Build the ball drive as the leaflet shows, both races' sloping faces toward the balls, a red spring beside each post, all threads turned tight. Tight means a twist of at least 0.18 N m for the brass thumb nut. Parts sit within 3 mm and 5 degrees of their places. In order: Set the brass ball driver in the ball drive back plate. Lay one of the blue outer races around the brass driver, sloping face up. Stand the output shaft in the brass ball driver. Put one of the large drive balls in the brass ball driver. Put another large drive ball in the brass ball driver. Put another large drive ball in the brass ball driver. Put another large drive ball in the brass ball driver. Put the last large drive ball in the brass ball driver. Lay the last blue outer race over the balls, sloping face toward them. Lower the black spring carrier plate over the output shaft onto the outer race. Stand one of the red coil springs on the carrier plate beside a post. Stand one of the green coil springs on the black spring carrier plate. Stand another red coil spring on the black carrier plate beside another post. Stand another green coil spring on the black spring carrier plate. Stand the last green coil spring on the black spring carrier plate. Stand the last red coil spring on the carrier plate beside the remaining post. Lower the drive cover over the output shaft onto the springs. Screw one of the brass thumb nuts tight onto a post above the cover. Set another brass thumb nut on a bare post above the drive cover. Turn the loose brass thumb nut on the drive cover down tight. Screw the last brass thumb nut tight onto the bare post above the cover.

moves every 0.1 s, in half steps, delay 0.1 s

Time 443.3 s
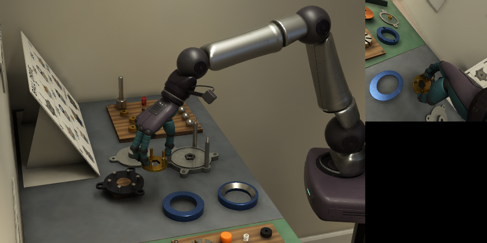C528 R492682553500600500422500438049t515514624i523578625m506578625r490541558l479541553e592619614

R573454628500474500500
R574462629500474500500t499507500
R574486627498476499500
R569518618498476499500
R552556590499482497500
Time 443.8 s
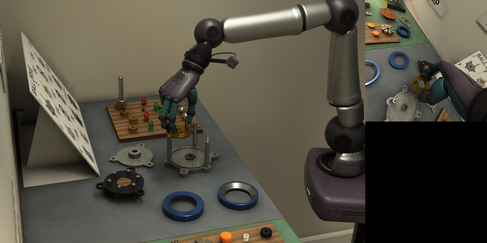C528 R505676576500600500433500426049t515514625i523578625m506578625r490541558l479541553e607615617

R534584561501488498500
R517588532
R510580515
R506560505
R504544502
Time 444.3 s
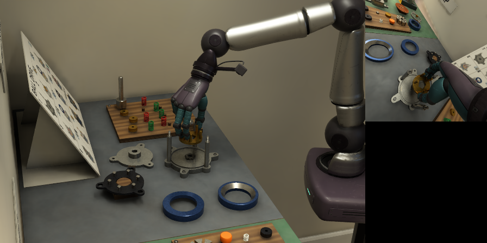C528 R512690588501600500439501421049t514514625i523578625m506578625r490541558l479541553e611615618

R502526501
hold
hold
hold
hold
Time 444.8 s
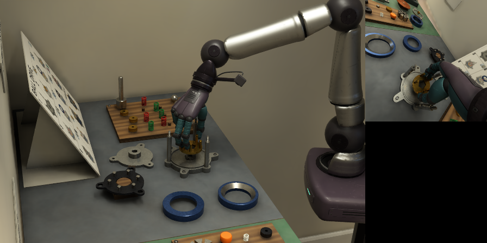C528 R512696588501600500439501421049t514514625i523578625m506578625r490541558l479541553e609615619

R501508498505500496500t501506499i501498500
R497518494509502491500
R495522493513502489500
R494520495515502490500
R497516496511502492500
R501510498
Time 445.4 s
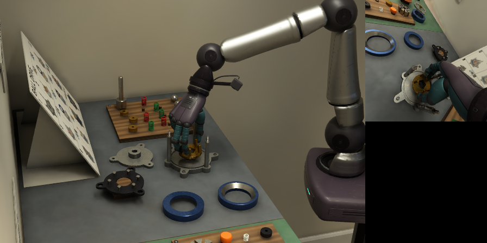C528 R511699587506600506439509421049t515514625i524578625m507578625r490541558l479541553e605616620

R503506499
hold
R503502504
R504500505
R505500507497500501500
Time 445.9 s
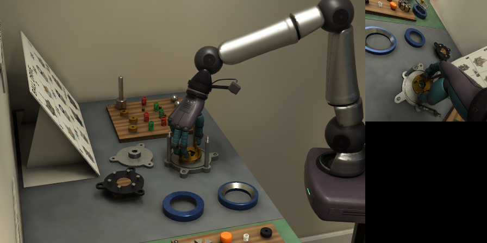C528 R511701587508599509438512422049t515514625i524578625m507578625r490541558l479541553e603616620

R506502505495500504500
R506504505492500507500
R504506505488500510500
R504506505487500511500
R504508505488500510500
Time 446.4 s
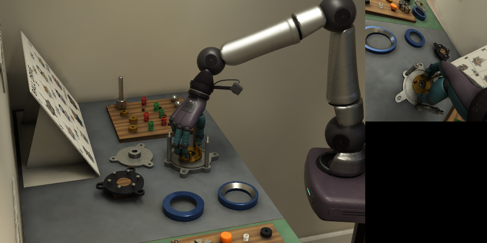C528 R512702588504600504438506422049t515514625i524578625m507578625r490541558l479541553e605616620

R504506505492500507500
hold
hold
hold
hold
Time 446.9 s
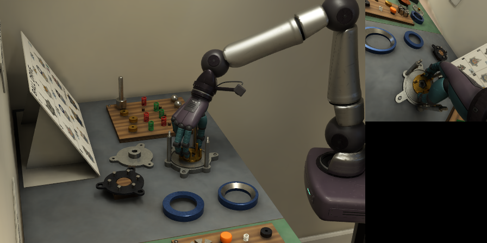C528 R512703588500600500438500422049t515514624i524578625m507578625r490541558l479541553e607616620

R502498501
hold
hold
hold
R502498501
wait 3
Rt501506500
R502500501t501503500i500499500m500499500
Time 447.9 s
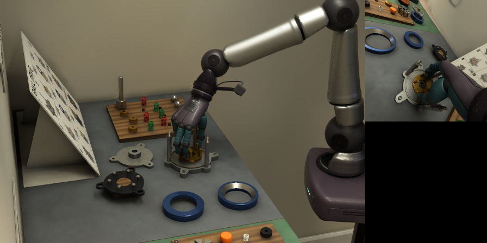C528 R512703588500600500438500422049t515514624i524578625m507578625r490541558l479541553e607616620

R502502501t500499500i500501500m500501500
Rt500498500i500503500m500503500
Rt500496500i500505500m500505500
Rt500489500i500513500m500512500r500500502l500500502
Rt500478499i500522500m499527499r500498503l500498503
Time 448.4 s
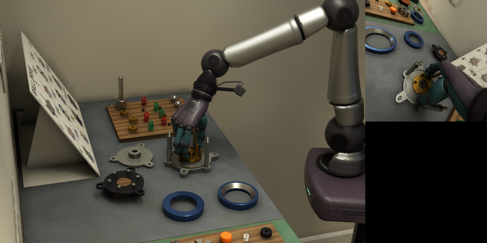C528 R512703588500600500438500422055t515511625i524581626m507581625r490541558l479541553e607616620

Rt500478498i500523498m499531498r500497504l500499503
Ri500514498m499517499r500498503
Rm500503500r500500502l500500502
Rr500500502
Rr500500502l500500502
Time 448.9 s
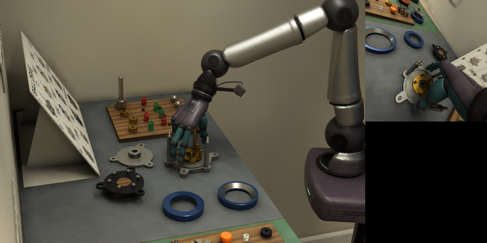C528 R512703588500600500438500422096t515488623i524606624m506608625r490539563l478540557e607616620

Rr500500502
Rr500501502l501499502
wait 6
R502498501
R502490501
R503480499
R504466497
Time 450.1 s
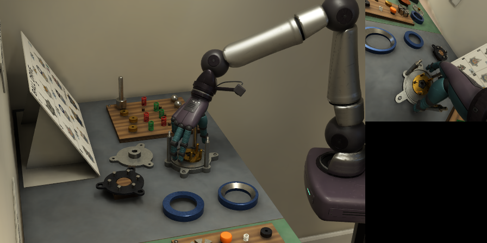C528 R512702588500600500438500422096t515487623i524606624m506607625r491540566l479539559e607616620

R505452496500498500500
R511438488
R520422474500494500500
R537426451500490500500
R551440428500486500500
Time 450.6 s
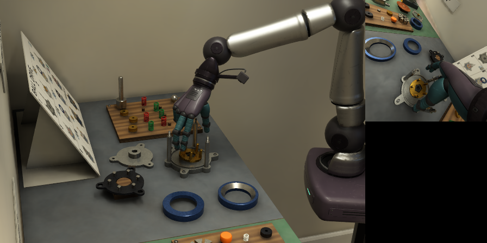C528 R514691585500600500439500420096t515487623i524606624m506607625r491540566l479539559e611615617

R565468410500484500500
R571496399500484500500
R574518397500482500500
R574534397498482499500
R574542397498482499500
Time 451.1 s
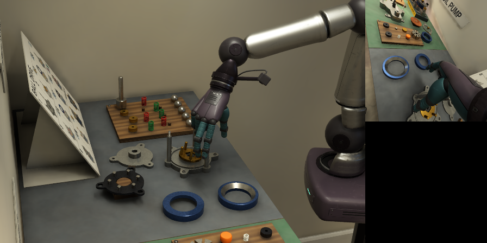C528 R526688567500600500449500414096t515487623i524606624m506607625r491540566l479539559e620614611

R573546399497482501500
R564548412499484502500
R552548430499486502500
R535546455
R520542474
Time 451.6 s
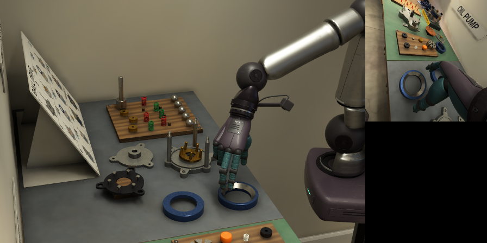C528 R540698548500600500459500409096t515487623i524606624m506607625r491540566l479539559e621614611

R511532488
hold
hold
hold
hold
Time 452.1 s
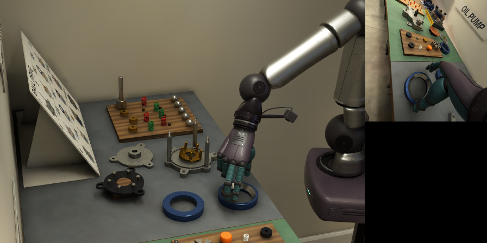C528 R541703546500600499460499408096t515487623i524606624m506607625r491540566l479539559e619614611

hold
hold
R501500503
R498500504
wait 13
R502512501
R504524502500498500500
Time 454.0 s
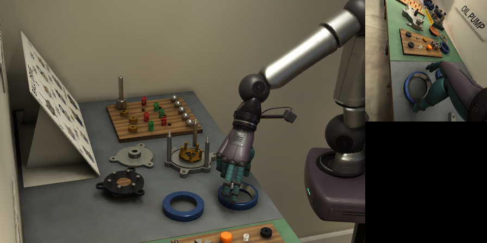C528 R540703546500600499460499409096t515487623i524606624m506607625r490540566l479539559e619614612

R504532502
R503530504
R501524503
R502518501
R502512501
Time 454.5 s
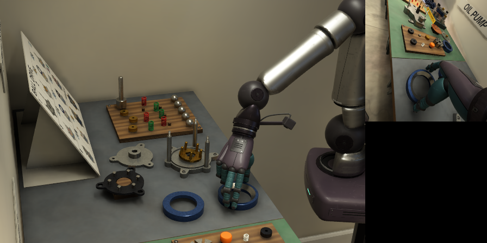C528 R541708546500600500460500408096t515487623i524606624m506607625r490540566l479539559e615614613

hold
hold
hold
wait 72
R501496503
R501486503
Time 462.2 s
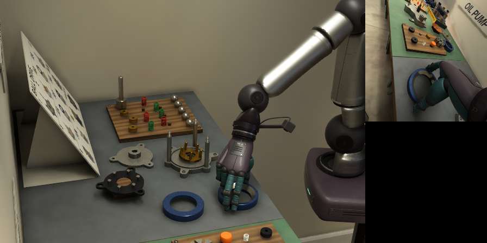C528 R541710546500600500460500408096t515487623i524606624m506607625r491540566l479539559e614614613

R501470503
R495454509
R486444522497502501500
R465446545495502502500
R445452571492502503500
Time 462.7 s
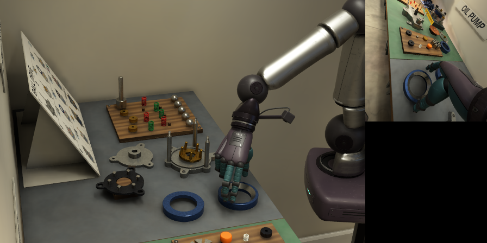C528 R539702548500600499460499408096t515487623i524606624m506607625r491540566l479539559e618614612

R430458590491502504500
R422464601490504506500
R418468604487504507500
R422476601488504505500
R435494586491502504500
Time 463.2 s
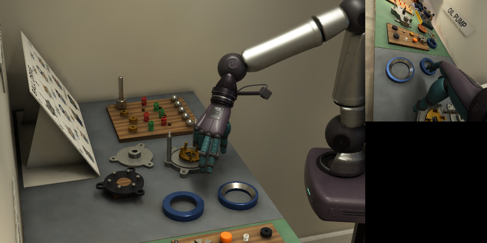C528 R525695565496600492458491410096t515487623i524606624m506607625r490540566l479539559e616614613

R450512564494502503500
R470526541
R483530523
R494522512
R499512506499500502500
